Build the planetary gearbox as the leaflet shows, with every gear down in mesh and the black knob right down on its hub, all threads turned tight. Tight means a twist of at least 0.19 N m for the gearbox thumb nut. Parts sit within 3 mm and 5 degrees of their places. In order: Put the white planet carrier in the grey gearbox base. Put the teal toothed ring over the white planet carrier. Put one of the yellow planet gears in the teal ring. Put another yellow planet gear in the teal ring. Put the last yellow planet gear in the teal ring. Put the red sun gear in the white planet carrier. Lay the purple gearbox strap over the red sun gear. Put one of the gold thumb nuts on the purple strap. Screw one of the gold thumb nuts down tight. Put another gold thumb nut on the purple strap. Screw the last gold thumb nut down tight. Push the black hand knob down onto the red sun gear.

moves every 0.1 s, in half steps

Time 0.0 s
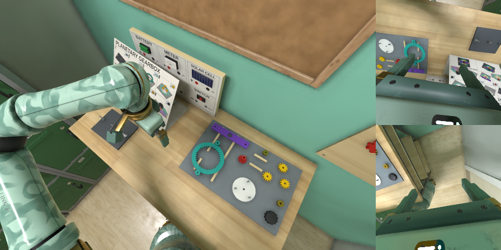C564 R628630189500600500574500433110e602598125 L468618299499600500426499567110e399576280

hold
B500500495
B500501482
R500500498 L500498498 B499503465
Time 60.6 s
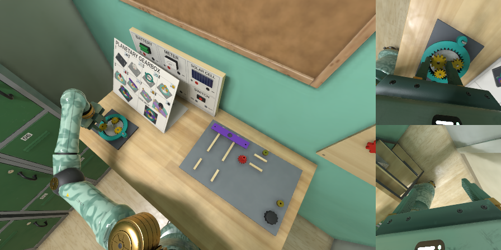C564 R624651133500600500546500411110e582624081 L390681337500600500538500592039e394645268

L500528498
L500520500
L500516500e506518504
L500514500
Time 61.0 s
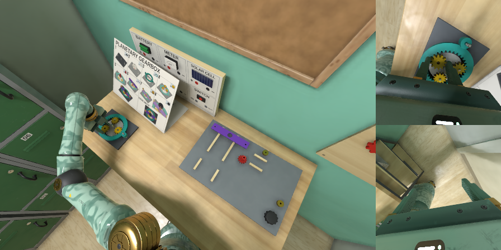C564 R624651133500600500546500411110e582624081 L390686337500600500537500593039e395648267

L500508500
hold
hold
L498500498500500500510
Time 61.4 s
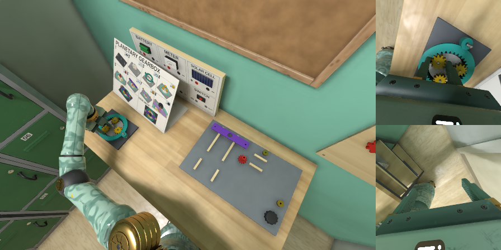C564 R624651133500600500546500411110e582624081 L390687337500600500538500593039e395649267

L498500498500500500507
L500500500
hold
L500484500
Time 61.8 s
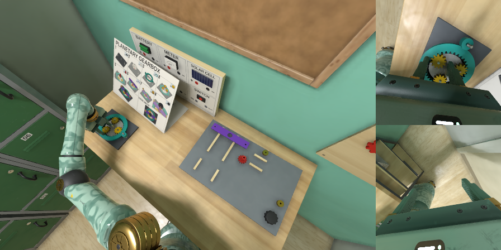C564 R624651133500600500546500411110e582624081 L390687337500600500538500593046e395649267

L500456500
L518440495500500500488
L551442489500502500500
L583460481e487468487
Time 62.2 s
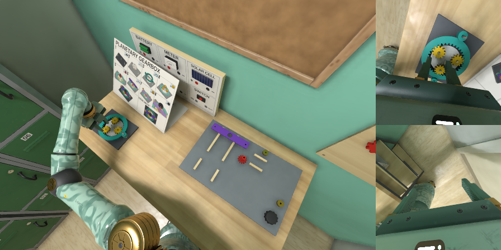C564 R624651133500600500546500411110e582624081 L395677336500600500538500592034e392641266

L603482476500502500500e491482489
L611498473e496490494
L611502473500502498500
L613504473500504498500
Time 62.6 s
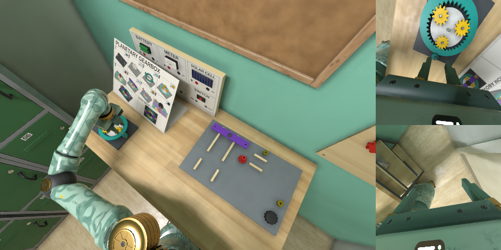C564 R624651133500600500546500411110e582624081 L417675331499600501539500592034e391638265

L615504473
L615504473498502498500e514486529
L614504471498502498500e518490535
L614504471500502498500e527488544
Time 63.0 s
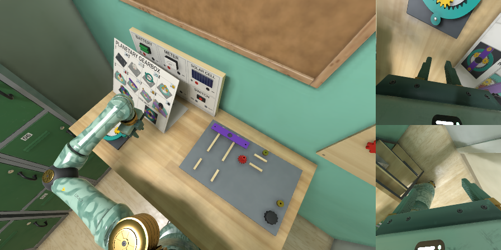C564 R624651133500600500546500411110e582623081 L441676325499600500541500591034e394634271

L615504473500504498500e533486550
L615504473e544486557
L615504473e548486559
L615502473500502498500e560488564
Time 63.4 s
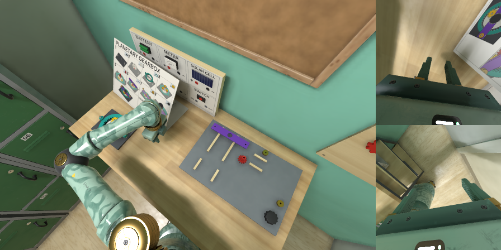C564 R624652133500600500546500411110e582624081 L465677319499600500543500590034e402631283

L612502471500504498500
L614504471
L614504471500502498500
L615502473500502498500
